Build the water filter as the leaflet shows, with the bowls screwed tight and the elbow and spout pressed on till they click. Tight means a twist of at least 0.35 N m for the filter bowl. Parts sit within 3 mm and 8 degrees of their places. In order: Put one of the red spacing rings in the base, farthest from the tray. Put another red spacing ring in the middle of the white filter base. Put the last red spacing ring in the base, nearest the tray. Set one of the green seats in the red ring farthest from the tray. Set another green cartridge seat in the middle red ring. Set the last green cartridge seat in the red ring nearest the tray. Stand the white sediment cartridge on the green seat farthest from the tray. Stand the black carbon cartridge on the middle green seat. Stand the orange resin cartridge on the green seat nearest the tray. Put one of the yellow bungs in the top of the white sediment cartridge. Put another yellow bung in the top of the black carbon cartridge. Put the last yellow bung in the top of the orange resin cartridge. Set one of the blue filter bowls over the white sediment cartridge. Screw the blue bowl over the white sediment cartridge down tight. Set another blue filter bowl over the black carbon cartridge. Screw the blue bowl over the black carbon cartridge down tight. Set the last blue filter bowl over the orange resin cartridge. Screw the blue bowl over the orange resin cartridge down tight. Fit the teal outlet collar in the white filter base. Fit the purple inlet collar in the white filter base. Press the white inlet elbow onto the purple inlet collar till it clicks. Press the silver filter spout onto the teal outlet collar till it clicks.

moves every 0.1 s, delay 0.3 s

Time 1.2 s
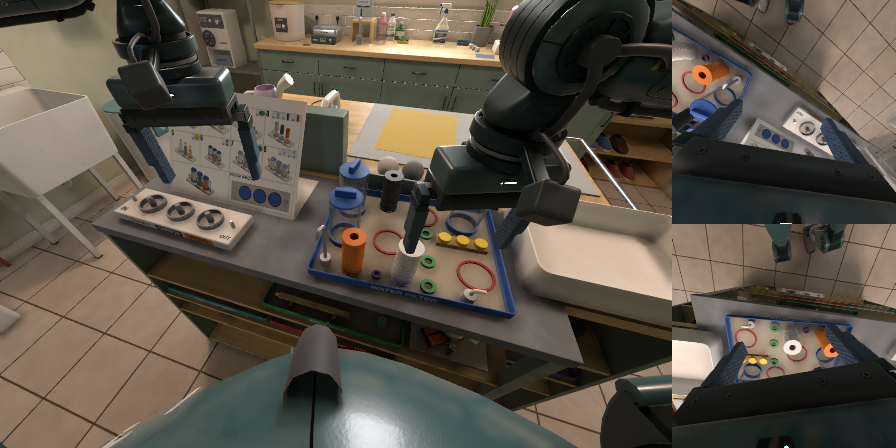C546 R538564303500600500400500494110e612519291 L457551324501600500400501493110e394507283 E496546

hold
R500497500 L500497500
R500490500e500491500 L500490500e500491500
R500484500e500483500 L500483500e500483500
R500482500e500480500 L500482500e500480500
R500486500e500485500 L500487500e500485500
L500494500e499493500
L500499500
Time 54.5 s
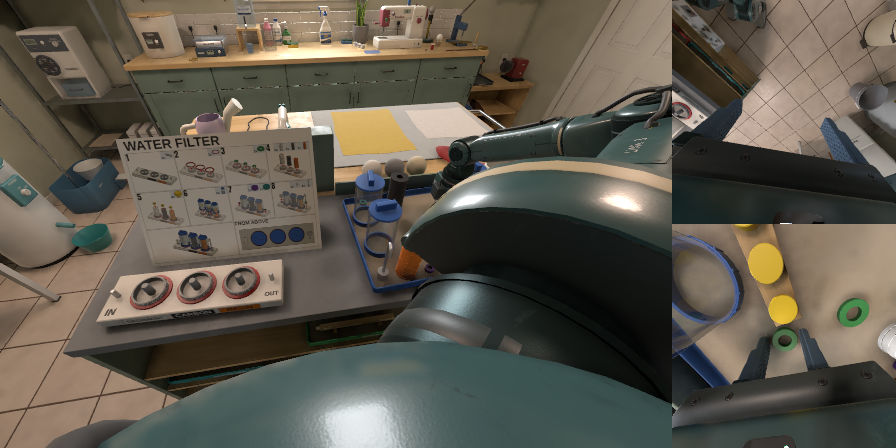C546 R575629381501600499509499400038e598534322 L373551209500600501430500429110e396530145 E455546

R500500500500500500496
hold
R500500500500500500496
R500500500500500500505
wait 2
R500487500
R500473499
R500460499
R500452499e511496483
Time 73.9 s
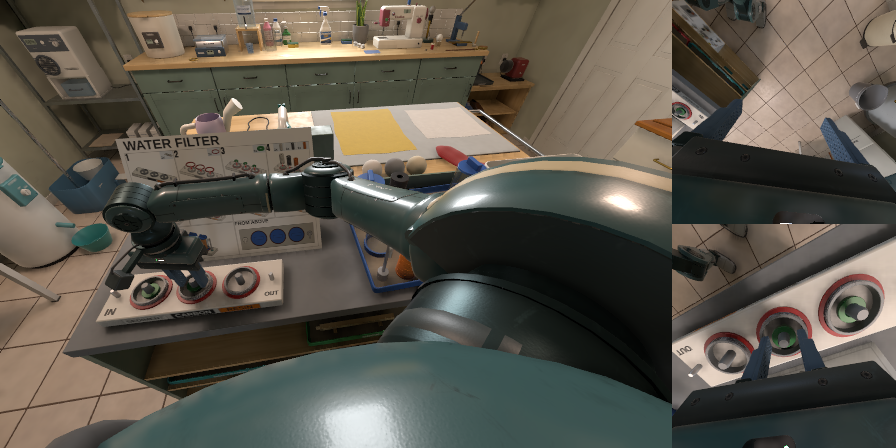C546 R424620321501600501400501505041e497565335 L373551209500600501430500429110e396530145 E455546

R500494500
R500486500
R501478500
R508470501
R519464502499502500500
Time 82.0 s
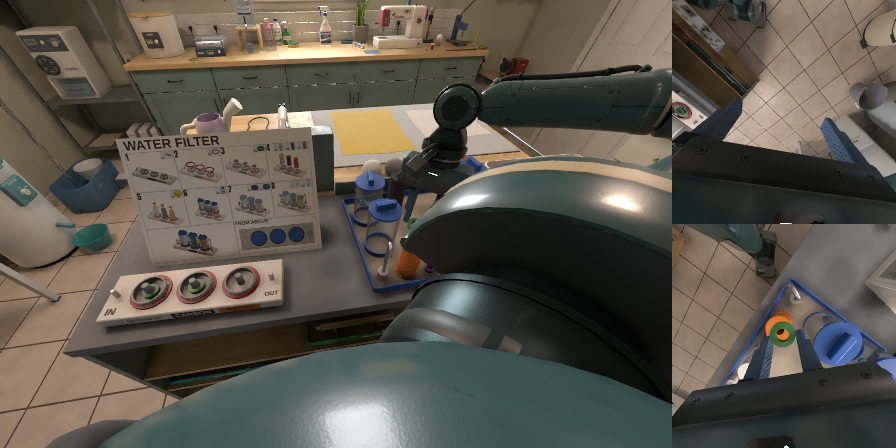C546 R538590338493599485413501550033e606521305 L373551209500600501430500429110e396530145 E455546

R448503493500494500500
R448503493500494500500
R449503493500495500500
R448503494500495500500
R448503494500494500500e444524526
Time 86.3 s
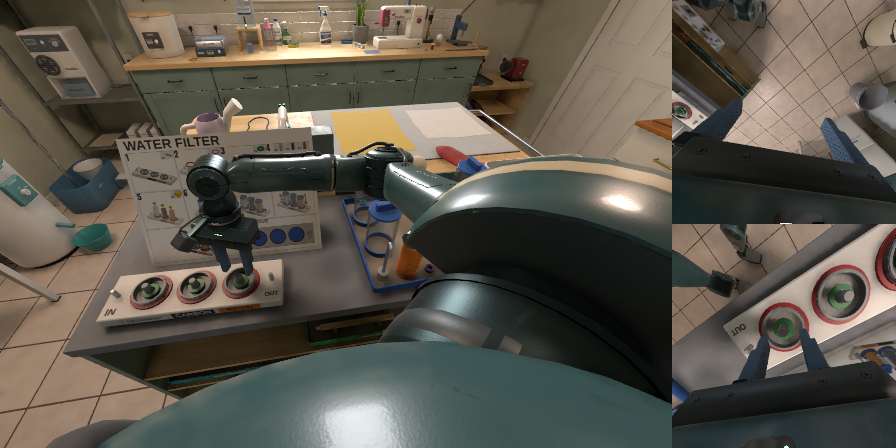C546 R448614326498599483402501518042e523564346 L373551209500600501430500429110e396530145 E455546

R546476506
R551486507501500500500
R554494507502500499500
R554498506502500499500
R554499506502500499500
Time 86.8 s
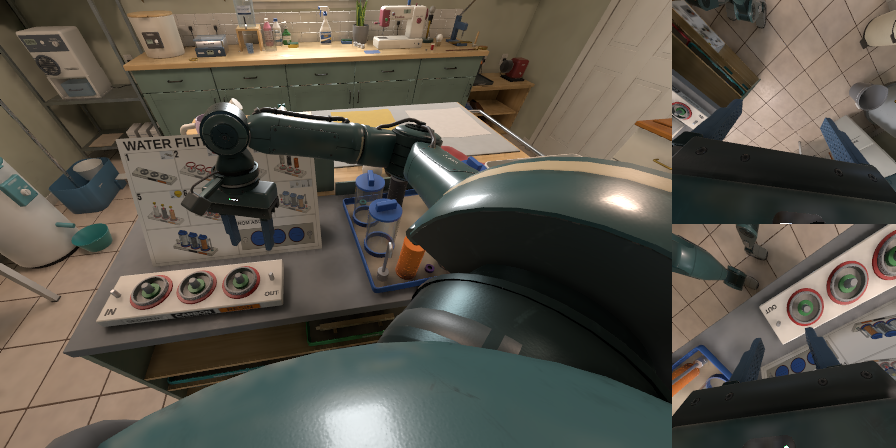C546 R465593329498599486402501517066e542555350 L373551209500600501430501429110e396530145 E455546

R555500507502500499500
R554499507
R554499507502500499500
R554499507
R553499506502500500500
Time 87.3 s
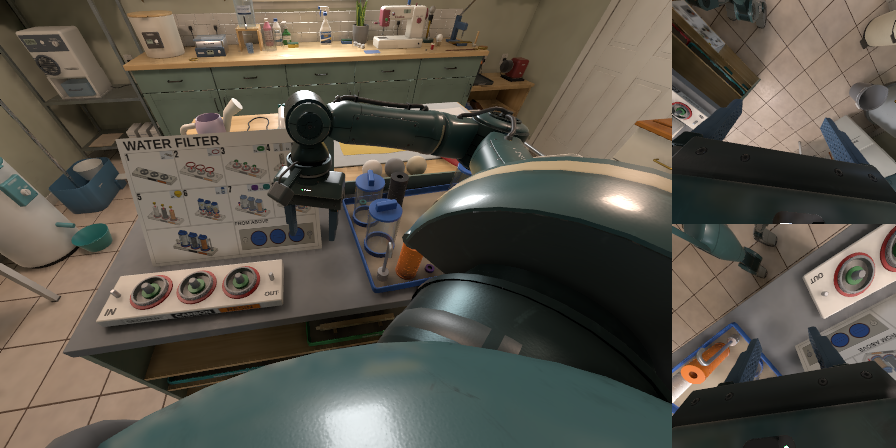C546 R492592332499599490402501518066e567549345 L373551209500600501430501429110e396530145 E455546

R553499507502500500500
R554499507502500499500e539468450
R554498507502500499500e533471447
R554498507503500500500e526475445
R555499507
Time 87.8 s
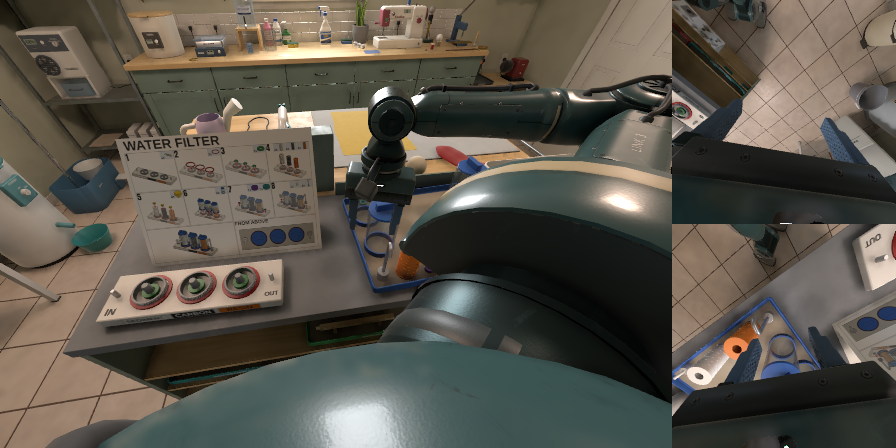C546 R521591336499600493402500517066e595531325 L373551209500600501430501429110e396530145 E455546

R554500507502501500500
R553504508503500499500
R552509508503500499500
R544515506e504498475
R529520503501500499500e503502488
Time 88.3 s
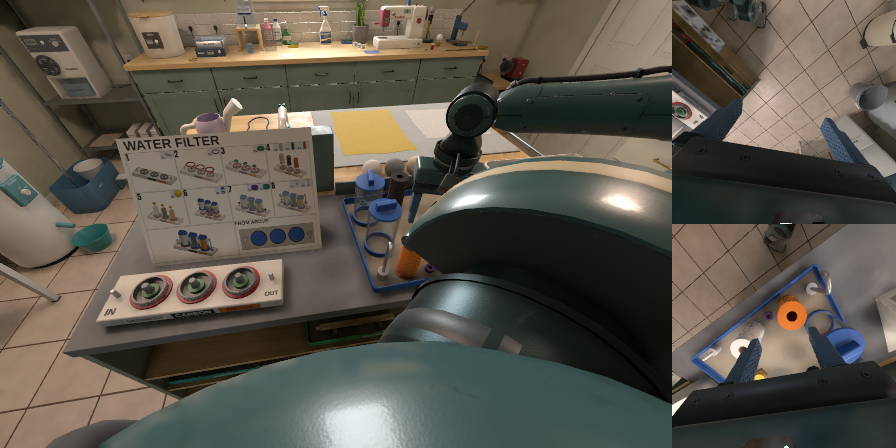C546 R551591340499600497402500518066e609518296 L373551209500600501430501429110e396530145 E455546

R514518502
R505509501
hold
hold
R500504500500500499500
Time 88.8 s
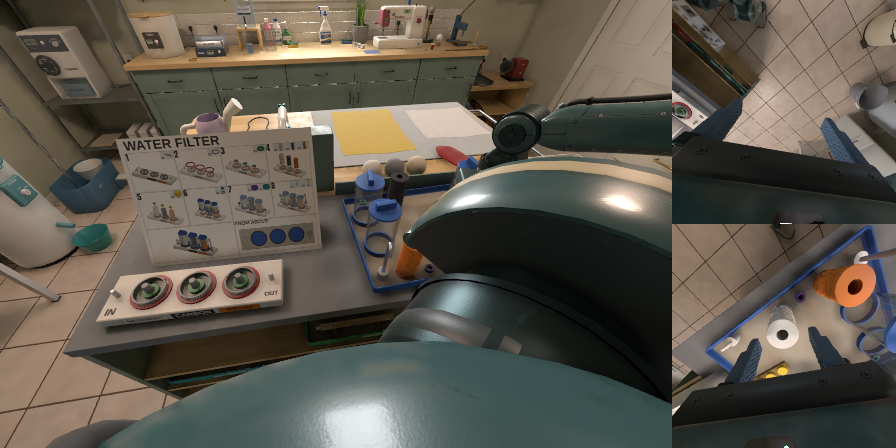C546 R570598342500600500402500517066e611517285 L373551209500600501430500429110e396530145 E455546

R500510501
R500518501500500499500
R501523501
R500517501
R500508500
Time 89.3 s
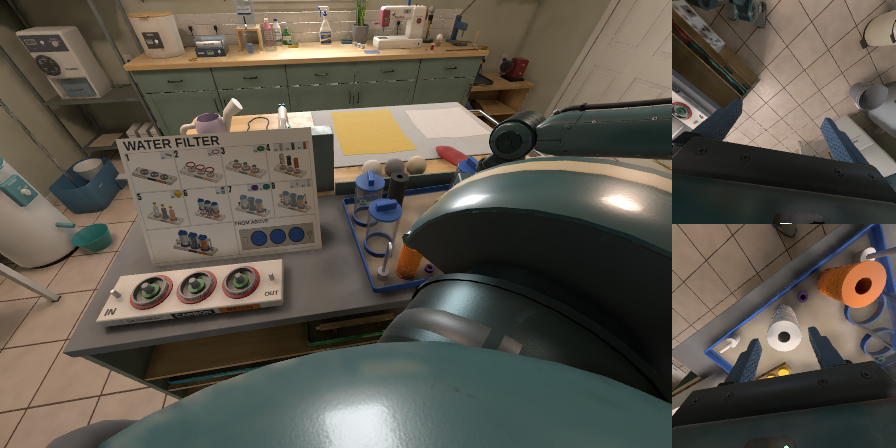C546 R570601343501600500401501517066e611517287 L373551209500600501430500429110e396530145 E455546

hold
hold
R500500500500500500493
hold
R500500500500500500493
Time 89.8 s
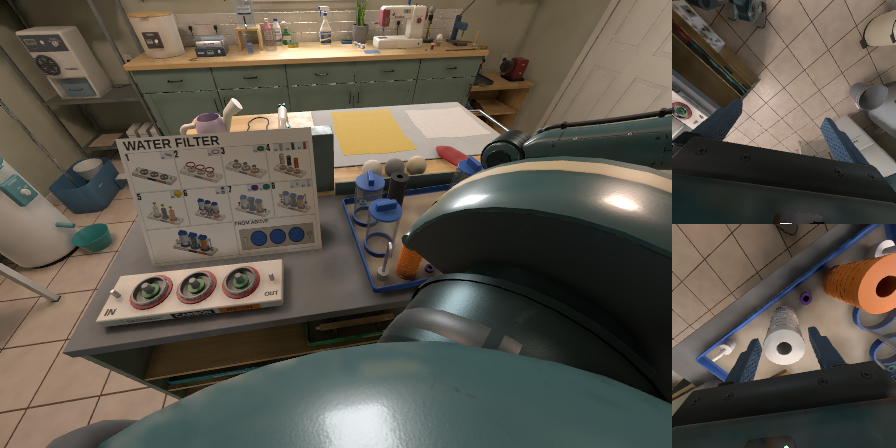C546 R570608343502600500402502517066e611518290 L373551209500600501430501429110e396530145 E455546

R500500500500500500493
R500500500500500500493
R500500500500500500493
hold
R500500500500500500493
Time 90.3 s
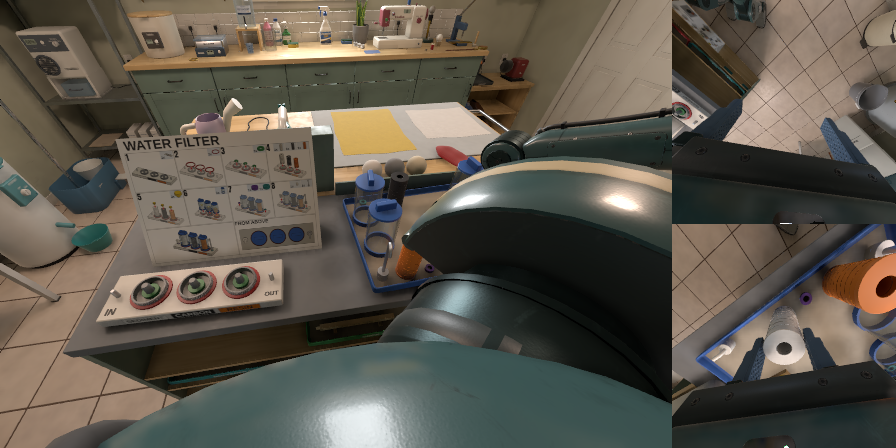C546 R570608343502600500402502517049e611518290 L373551209500600501430500429110e396530145 E455546

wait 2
R500488500
R500473500e501497488
R500459500e502496482
R499451499e501495482
R497447499
R492448498
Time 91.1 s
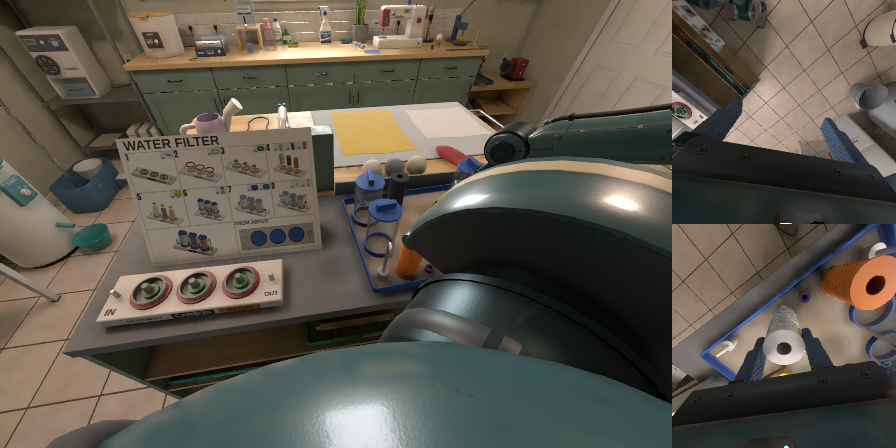C546 R570603343502600500402502517049e611517287 L373551209500600501430500429110e396530145 E455546

R481453497
R470460496
R458474494
R450486493499500501500e494502536
R447496493
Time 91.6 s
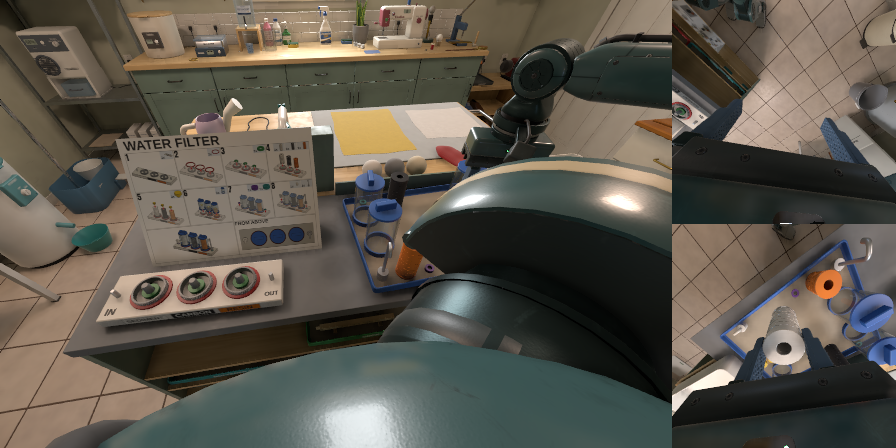C546 R566576342502600500402502518049e610513282 L373551209500600501430500429110e396530145 E455546

R447502493
R446505492
R447505492
R455504494500499500500
R463503495
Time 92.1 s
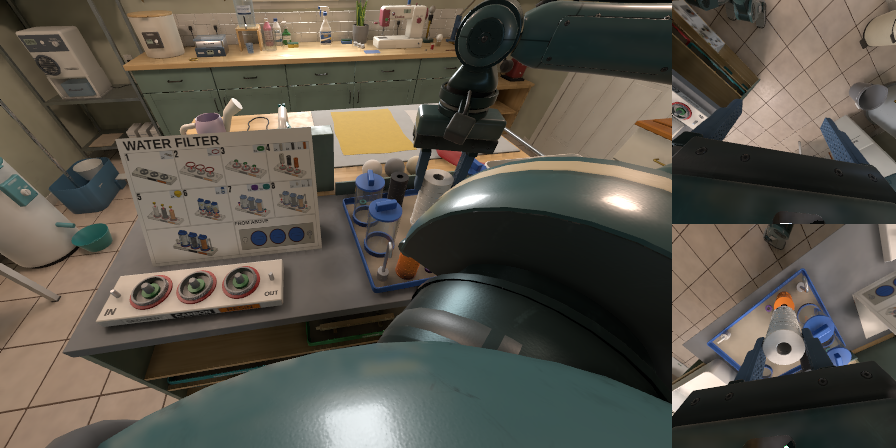C546 R541568339502600500402502518049e606514301 L373551209500600501430500429110e396530145 E455546

R468503496
R466504496e451566547
R462504495499500500500e444553540
R457503494e445528532
R453504493e446510525
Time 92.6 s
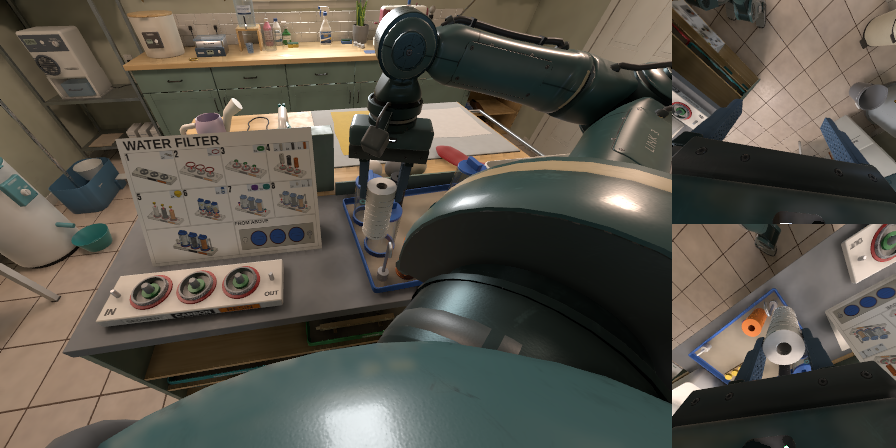C546 R518571335501600500402501517049e590534331 L373551209500600501430500429110e396530145 E455546

R449504492e444502521
R447504492e448496517
R447504493e450489512
R446504493500500501500e454483509
R446505492e455479505
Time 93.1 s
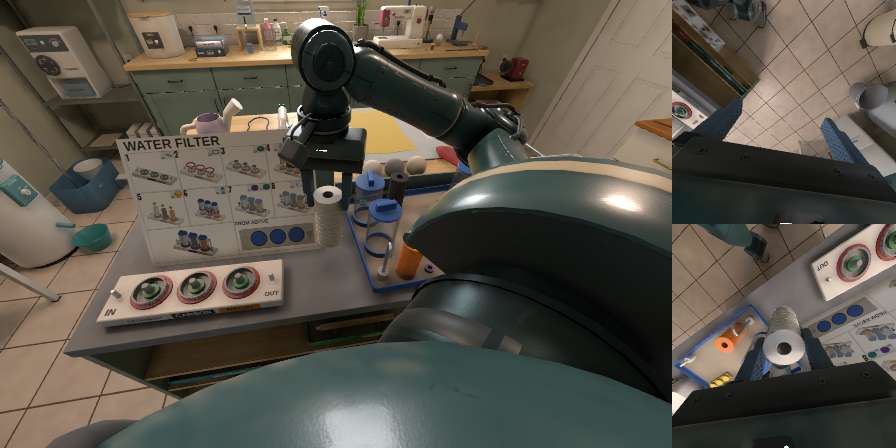C546 R494573332502600500402502517049e559549348 L373551209500600501430500429110e396530145 E455546

R447505492e456477501 Le500500500
R447504493e456477498 Le500500500
R446504494500500502500e455485494
R446504493
R446504493
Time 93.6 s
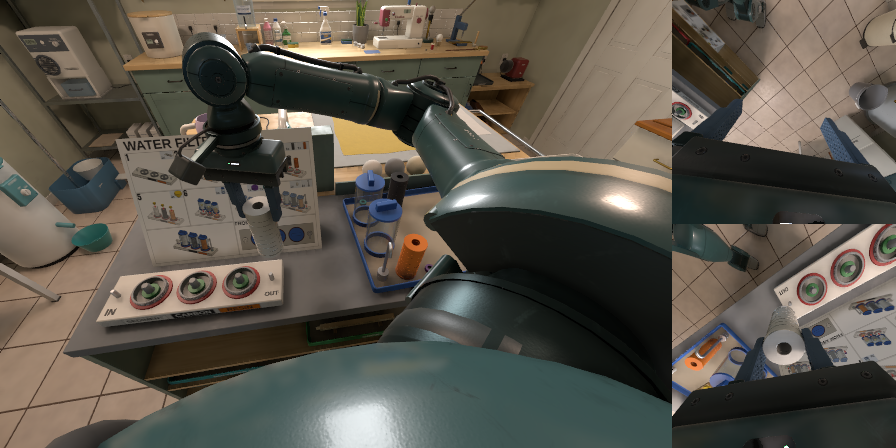C546 R465575327502600500402502517049e532540352 L373551209500600501430500429110e396530145 E455546

R446504493
R446505493
R447506493
R447507493
R447510493500500502500
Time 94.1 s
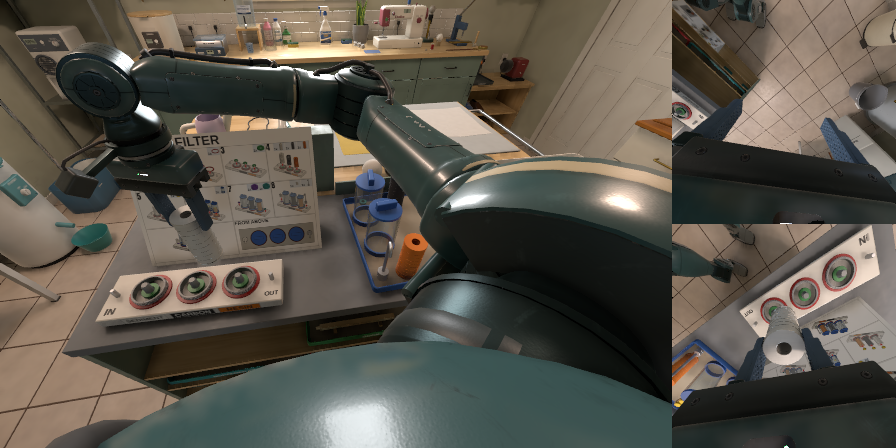C546 R436577323502600501402501517049e506535345 L373551209500600501430500429110e396530145 E455546

R450518494
R457526495
R472529497
R485526499e490508487
R495517501e496505496
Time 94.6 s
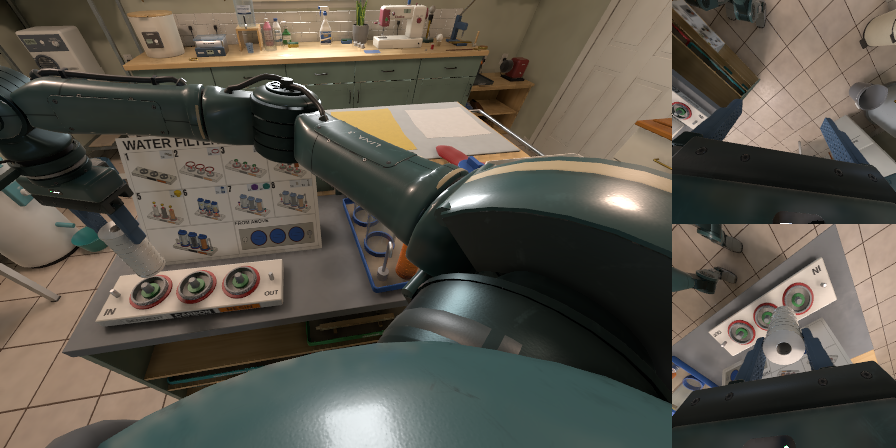C546 R408582319501600501402501518049e482536329 L373551209500600501430500429110e396530145 E455546

hold
R500501500
hold
R500501500
R501504500
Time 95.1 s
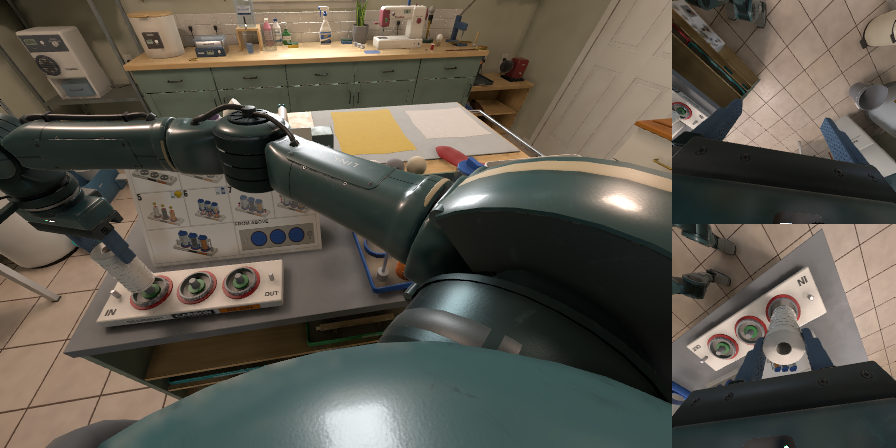C546 R400593318500600501401500517049e475540321 L373552209500600501430500429110e396530145 E455546

R501506499500500499500
R500507499
R500507500
R500509501
R500510501
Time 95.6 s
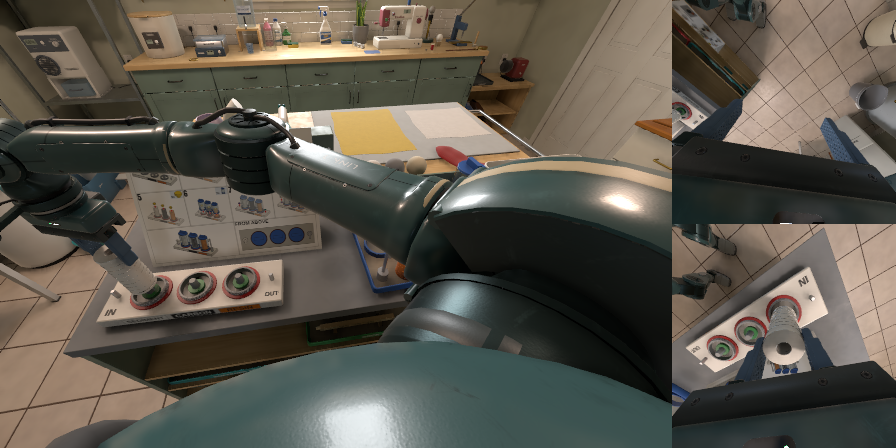C546 R400595318501600501401501517049e475541321 L373552209500600501430500429110e396530145 E455546

R500511500
R500509500
R500505500
hold
hold
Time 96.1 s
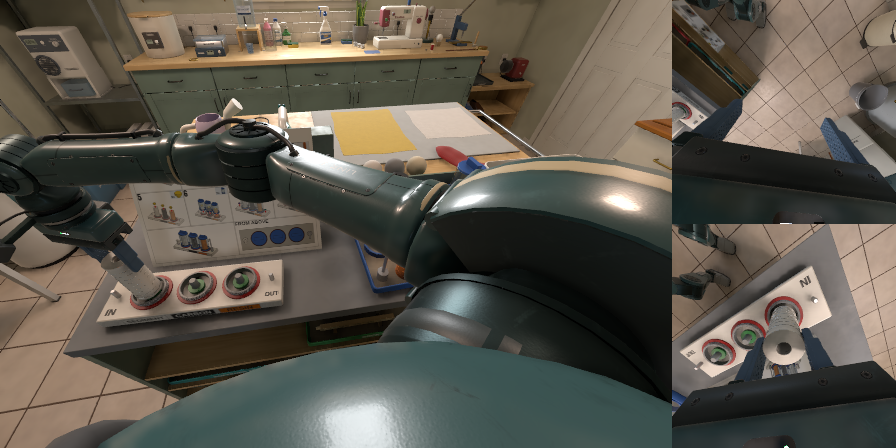C546 R400600318501600501401501517049e475543321 L373552209500600501430500429110e396530145 E455546

R500500500500500500511
hold
hold
hold
hold
R500498499
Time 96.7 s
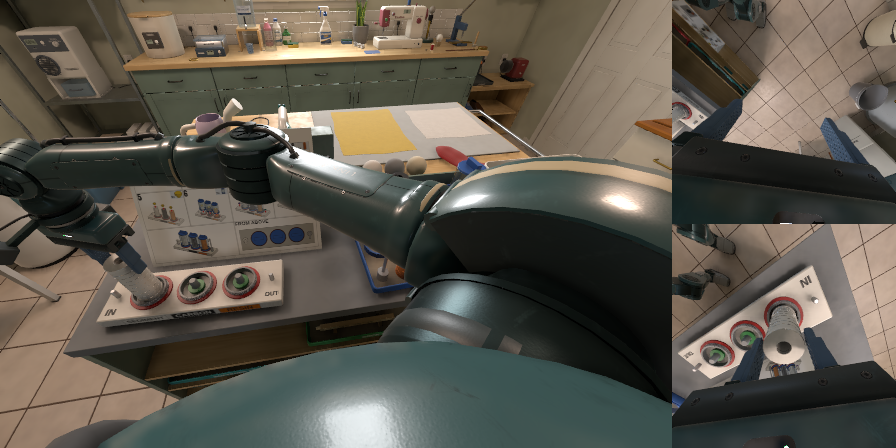C546 R400601318501600501401501517059e475544321 L373552209500600501430500429110e396530145 E455546

R500494499
R500486500
R501477501
R506467503
R513458506500500500506
R523459512e521479523
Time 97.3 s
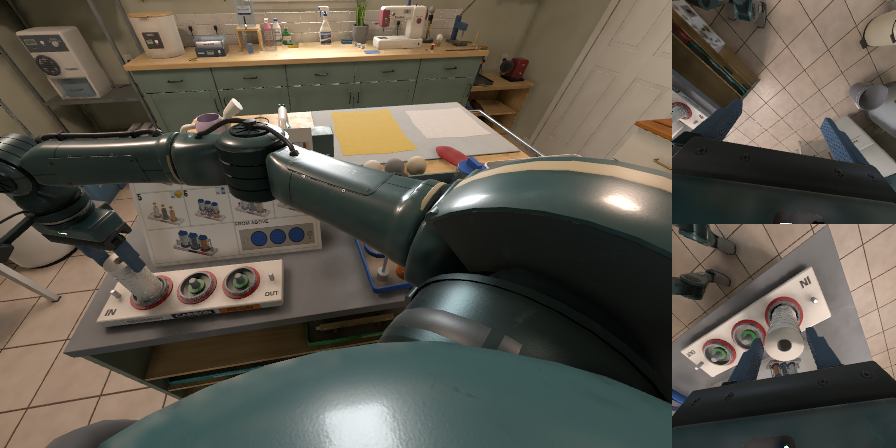C546 R400597318501600501401501517060e475541321 L373552209500600501430500429110e396530145 E455546

R534468518e531484531
R541481522e539493534
R545493524
R547501524
R547504525
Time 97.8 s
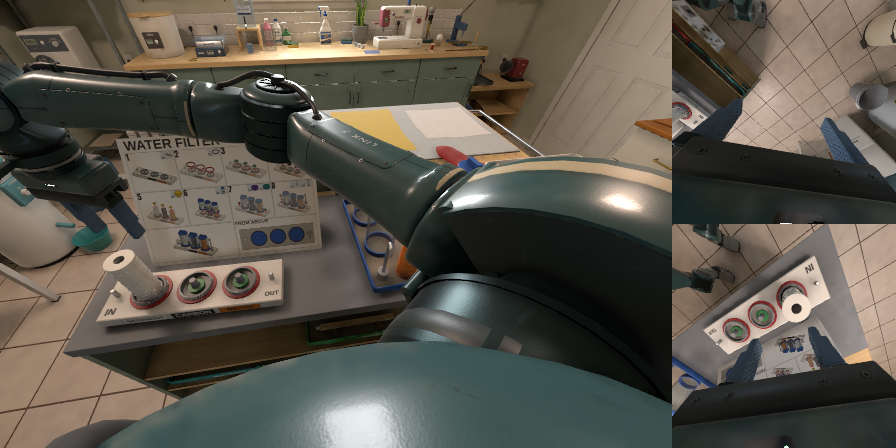C546 R410579323500600501401500517066e484534331 L373551209500600501430501429110e396530145 E455546

R547505525
R548505525e549505519
R547505525e549503515
R547505525e547503511
R547505525e547504508
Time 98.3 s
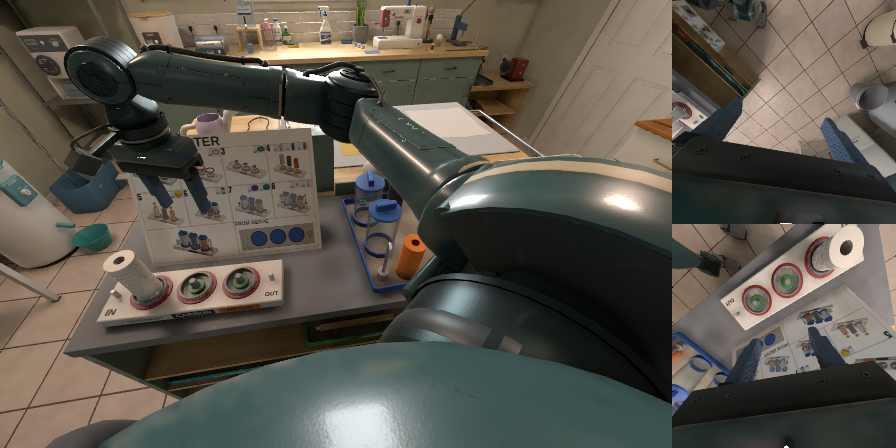C546 R434578336500600501402500517066e508536346 L373552209500600501430501429110e396530145 E455546

R547503525499500500500e547504505
R547504525e547503502
R546505525e545502498
R546504525
R546504525
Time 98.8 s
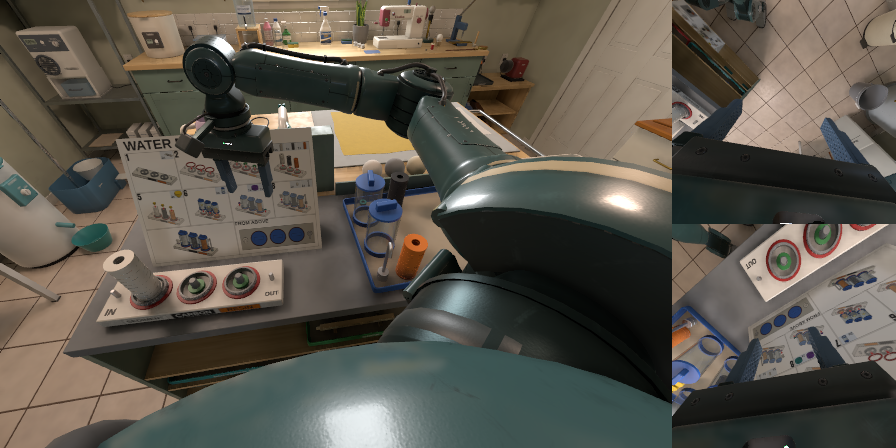C546 R460580350500600501402500517066e534538352 L373551209500600501430501429110e396530145 E455546

R546504525
R546504525
R546504525
R546504525
R547503525
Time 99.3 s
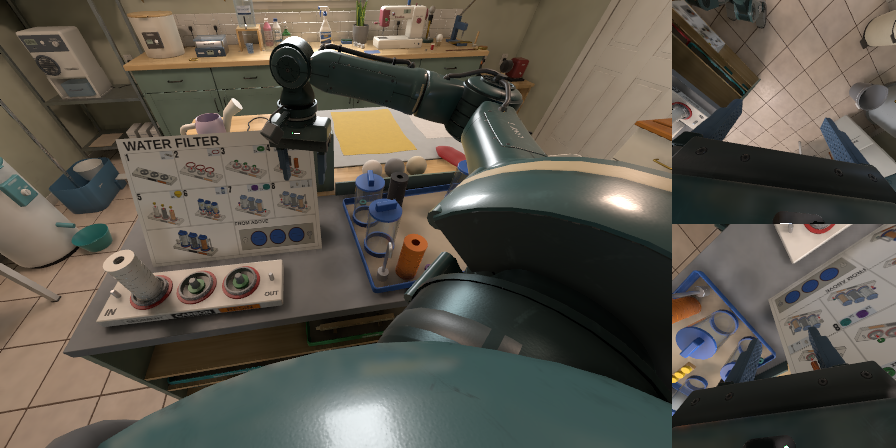C546 R485582364500600500402500517066e558539349 L373551209500600501430501429110e396530145 E455546

R547504525500501500500
R547504525
R546504525
R546505525501500500500
R546507525
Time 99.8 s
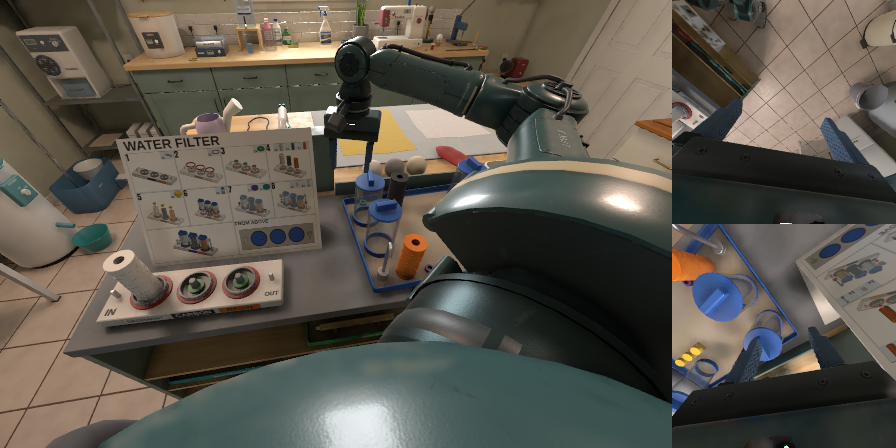C546 R511584378500600500402500518066e576539342 L373551209500600501430501429110e396530145 E455546

R544513524
R541521522500500500500
R530526517
R517527510
R507520504
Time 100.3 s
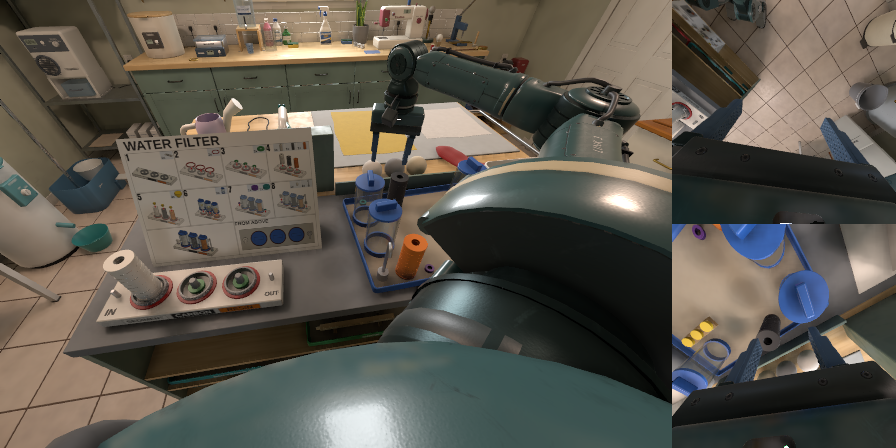C546 R536588392500600500402500518066e585538335 L373551209500600501430501429110e396530145 E455546

R502508501
R501501500
hold
hold
R499504500
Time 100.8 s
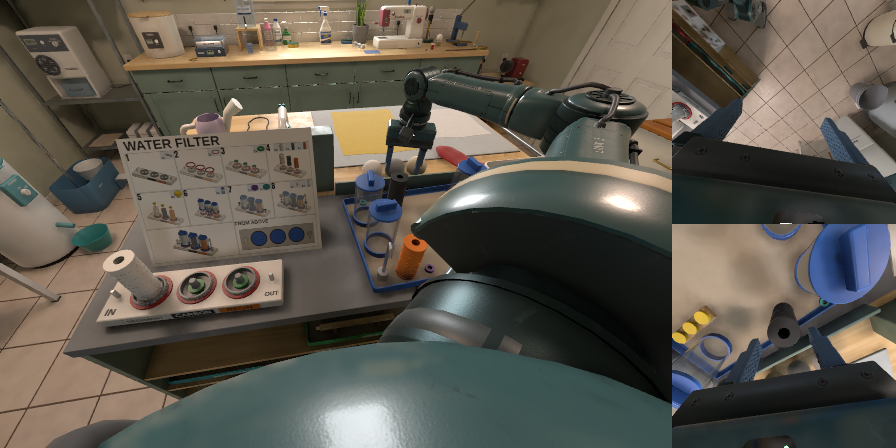C546 R545599396500600500402500517066e587539334 L373551209500600501430501429110e396530145 E455546

R499509500500500499500
R499517500500500498500
R500524500
R500521500
R500511500
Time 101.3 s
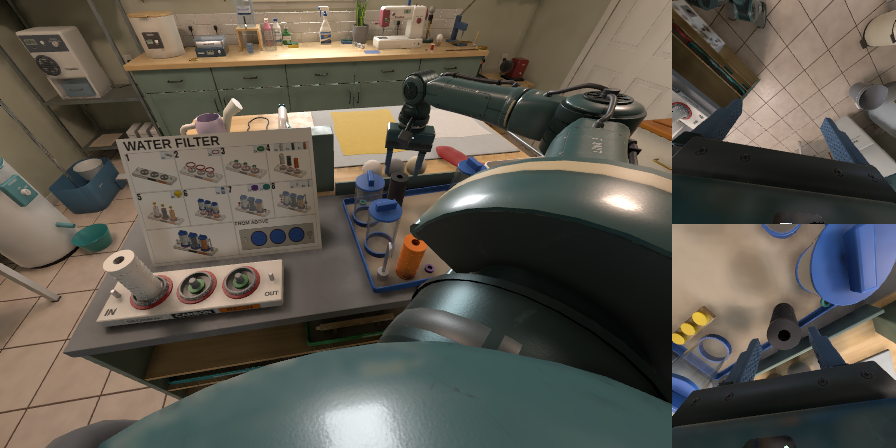C546 R545601396501600500402501517066e587539334 L373551209500600501430500429110e396530145 E455546

R500504500
hold
R500500500
R500499500500500500493
hold
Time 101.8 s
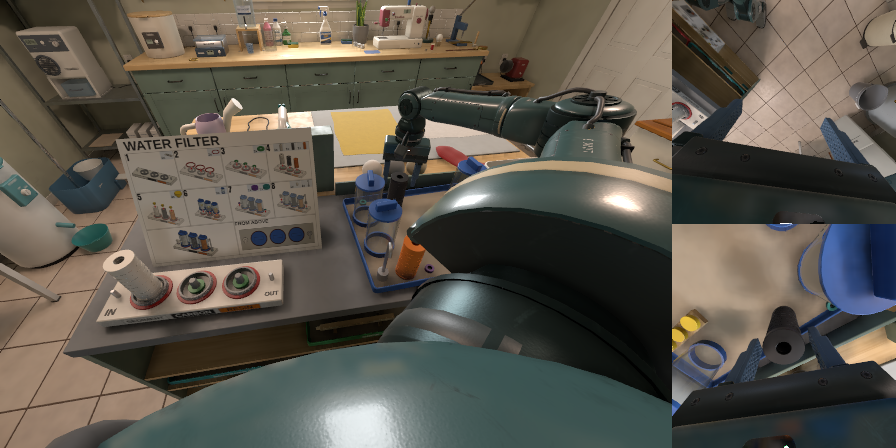C546 R545609396502600500402502517066e586540335 L373551209500600501430500429110e396530145 E455546

R500500500500500500493
R500500500500500500493
R500500500500500500493
R500500500500500500493
hold
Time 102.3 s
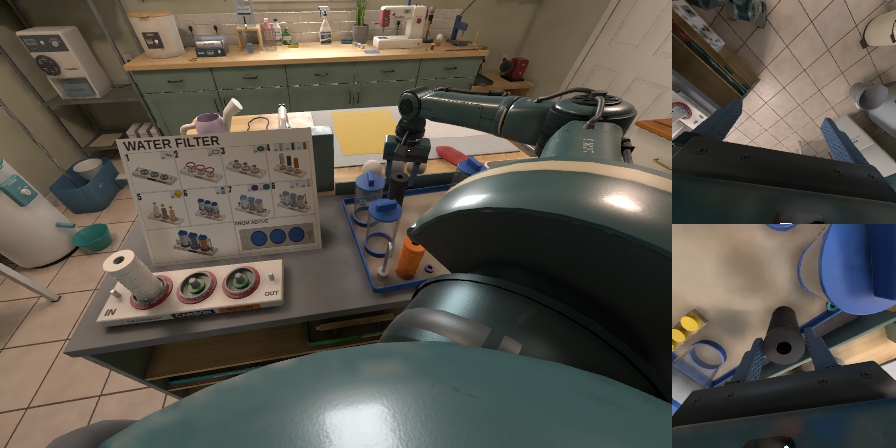C546 R545609396502600500402502517052e586540335 L373551209500600501430500429110e396530145 E455546

hold
R500500500500500500493
R500500500500500500504
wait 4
R500488500
R500474500
R500459499
R500450499
R499447499
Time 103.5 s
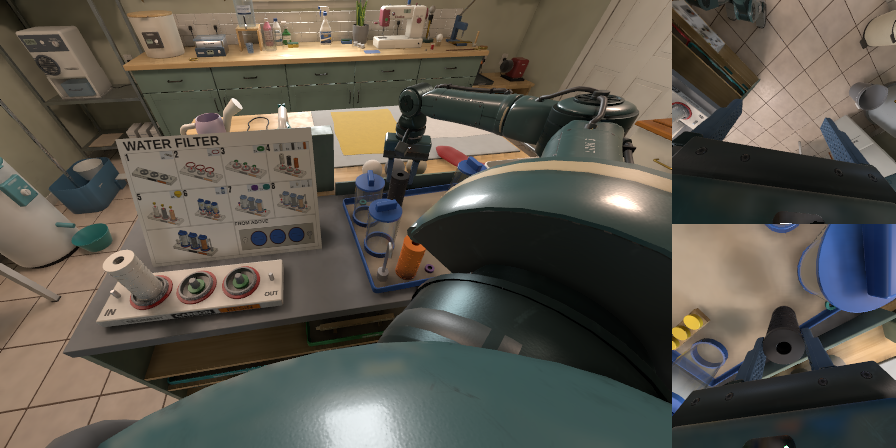C546 R545604396502600500402502517049e586539335 L373551209500600501430500429110e396530145 E455546

R498448499
R492449495
R485453490
R474463483e490494508 Le501500500
R464476478
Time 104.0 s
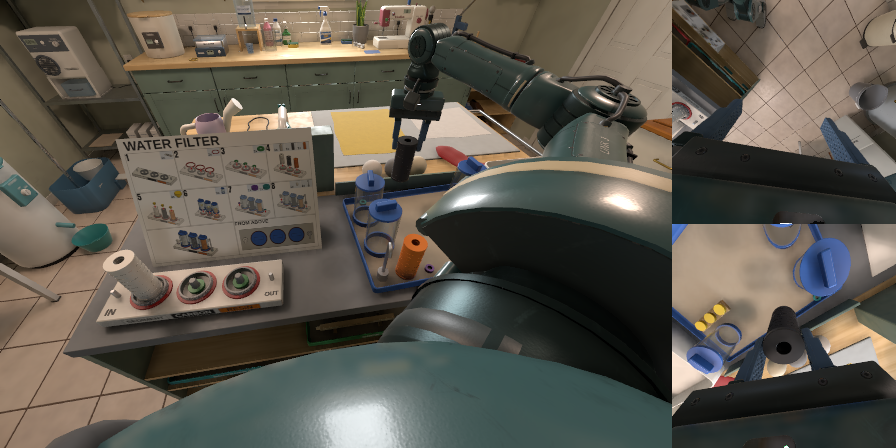C546 R544578396502600500402502518049e586538335 L373551209500600501430500429110e396530145 E455546

R458489474
R455501473
R455507473499500501500
R455508472
R455508472e481499511 Le500500501
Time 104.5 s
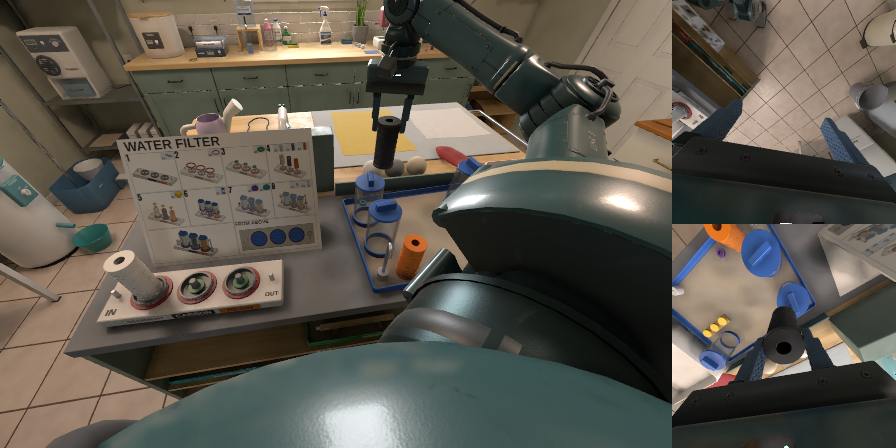C546 R527565385502600501402502518049e580536339 L373552209500600501430500429110e396530145 E455546

R454508472e477499512
R455508473e474499512
R455509473
R456508473
R455508472
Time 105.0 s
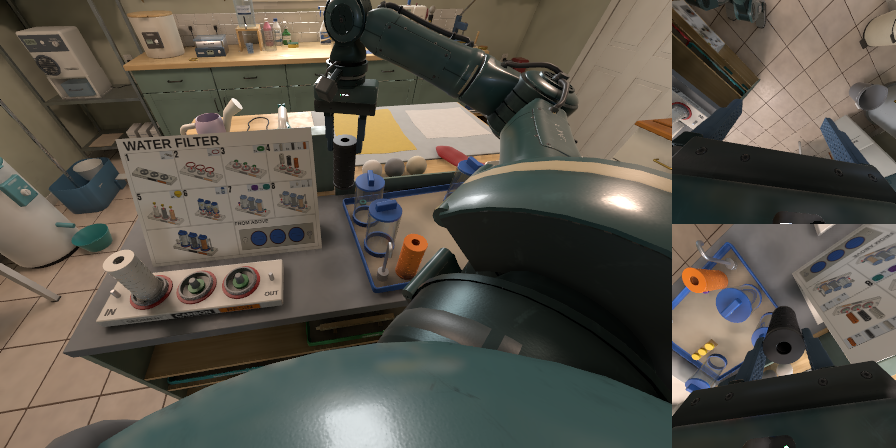C546 R499569368501600500402501518049e568536346 L373551209500600501430500429110e396530145 E455546

R455508472
R456508473
R456508473e459500506
R455509473e457499504
R455509473e455501501
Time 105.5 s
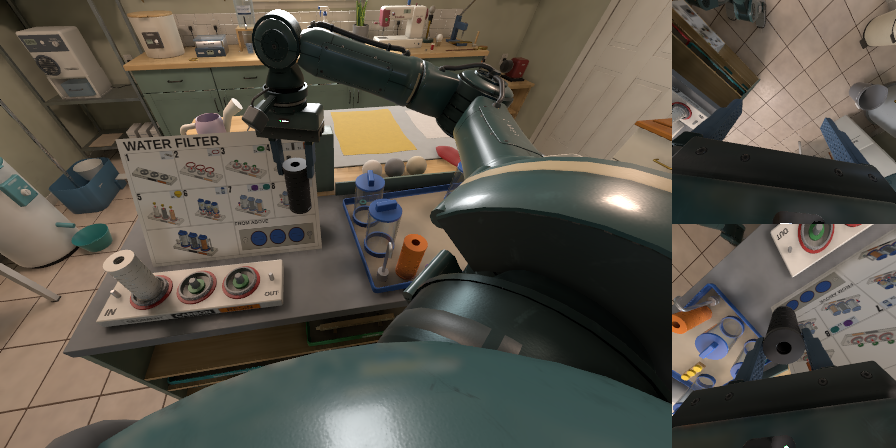C546 R475574353501600500402501518049e548538351 L373551209500600501430500429110e396530145 E455546

R456508473e455503499
R456507472e455501495
R455508472e454501492
R456509473e456501489
R456511473
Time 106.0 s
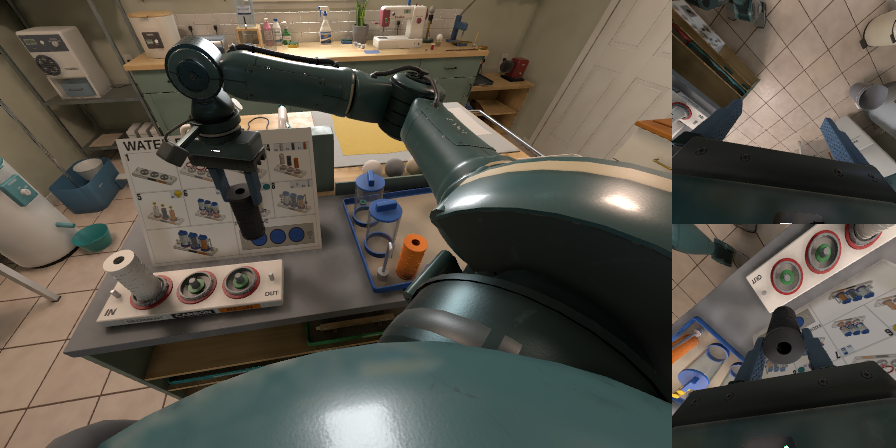C546 R451579338501600500402501518049e523538351 L373551209500600501430500429110e396530145 E455546

R457515474
R461521477
R472524484
R484523491
R494515497
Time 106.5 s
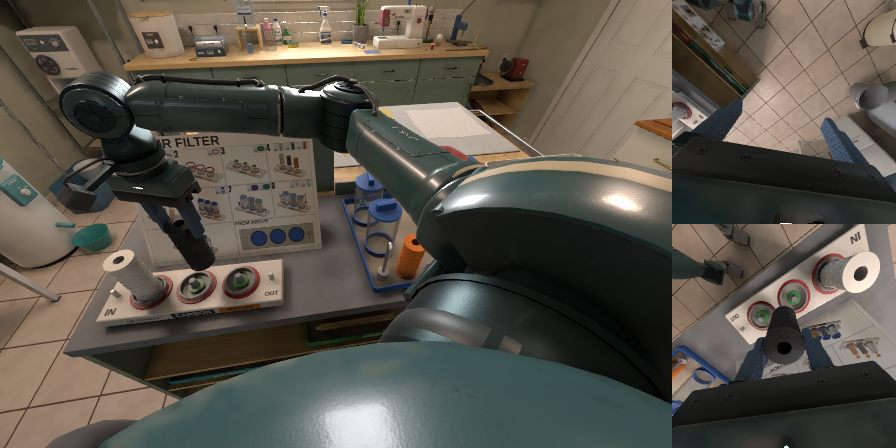C546 R430585324501600500402501518049e504539345 L373551209500600501430500429110e396530145 E455546

R499505499
hold
hold
R500502501
R500504502500500499500
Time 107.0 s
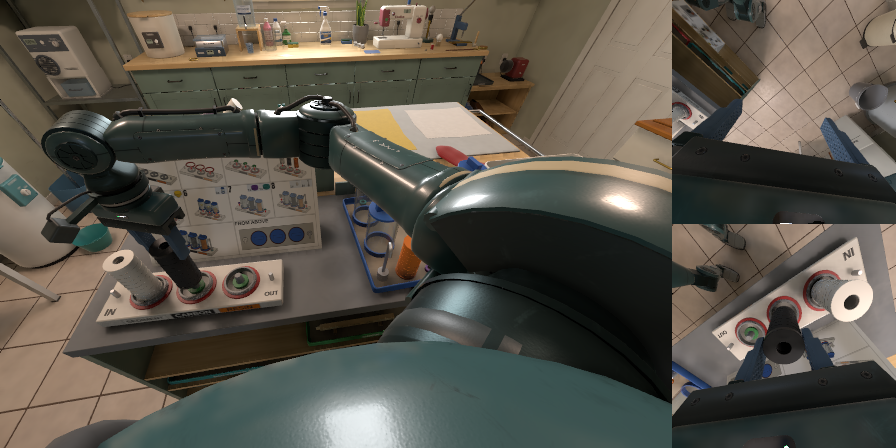C546 R424593321500600500402500518049e496544340 L373551209500600501430500429110e396530145 E455546

R500505502
R500506500
R500508500
R500510500
R500511500
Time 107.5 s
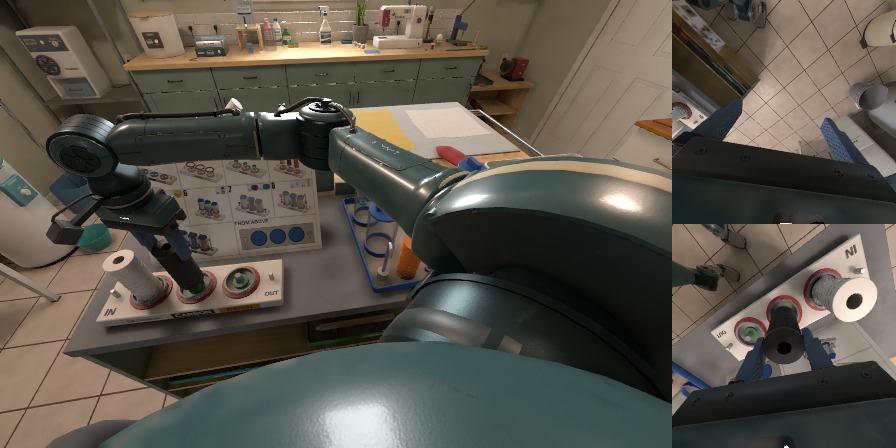C546 R424595321501600500402501518049e496544340 L373551209500600501430500429110e396530145 E455546

R500510500
R500506500
hold
hold
hold
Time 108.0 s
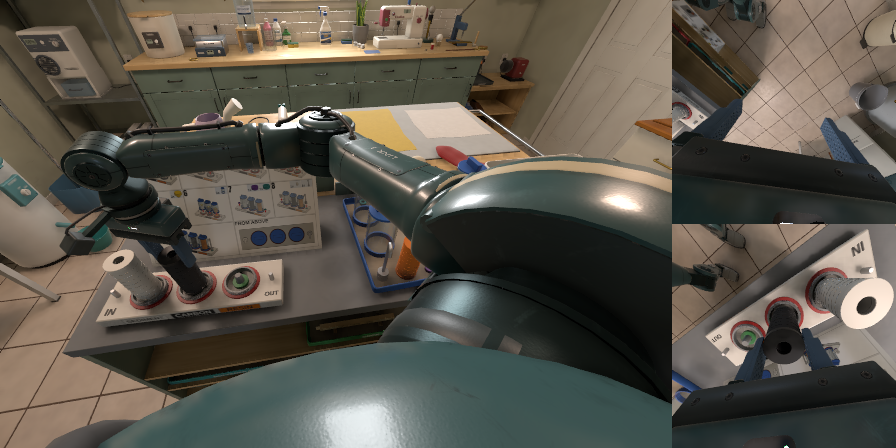C546 R424601321501600500402501518049e496547340 L373551209500600501430500429110e396530145 E455546

R500499500500500500511
hold
hold
hold
R500498500
R500495500
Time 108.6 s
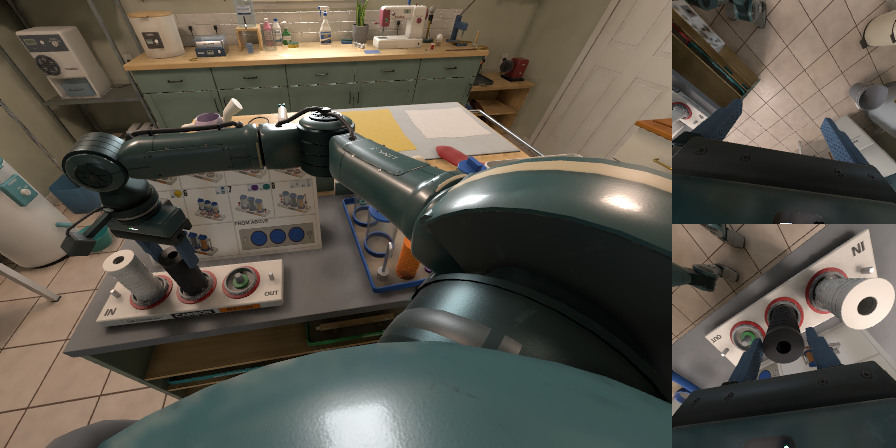C546 R424600321501600500402501518060e496547340 L373551209500600501430500429110e396530145 E455546

R500487500
R501479499e499487501
R508472500e506484505
R520467502500499500500e517482511
R533473504500499500506e527489515
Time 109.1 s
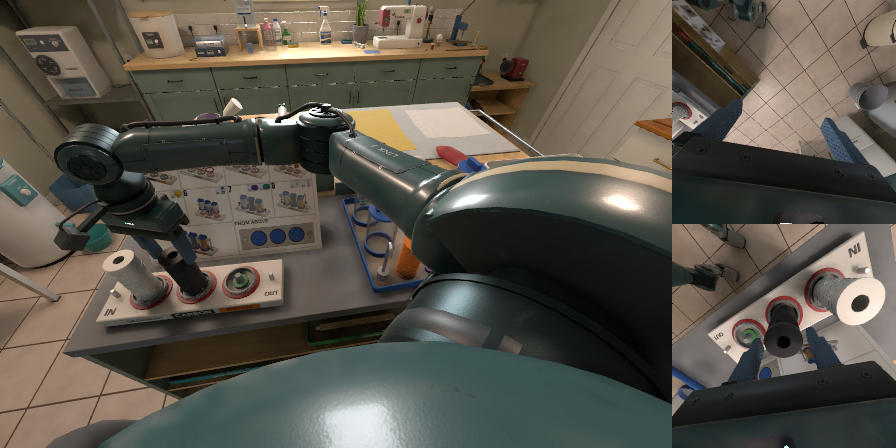C546 R424596321501600500402501518060e496546340 L373551209500600501430500429110e396530145 E455546

R544486506500499500500e539499518
R550498506500499500500e546503518
R552504506500498499500e547503515
R552505506499498499500
R551504506
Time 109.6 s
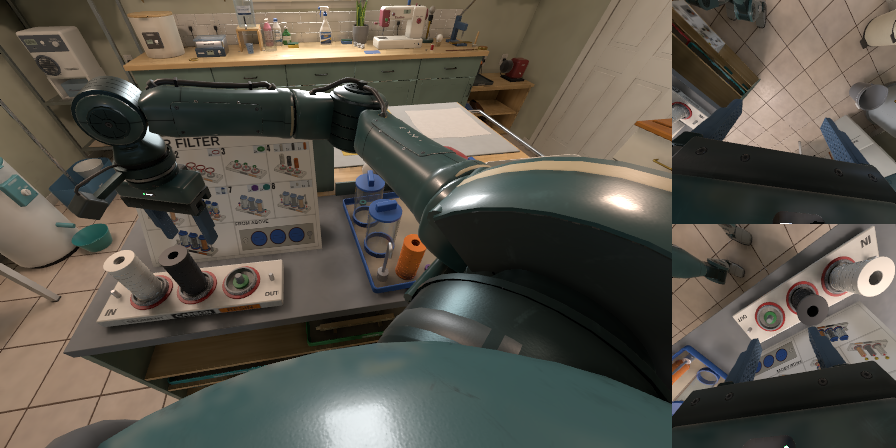C546 R442585324500600501401500516066e513541348 L373552209500600501430501429110e396530145 E455546

R552504506499499499500
R552504506500498499500
R552504506500498500500
R552504506
R551503506500498499500
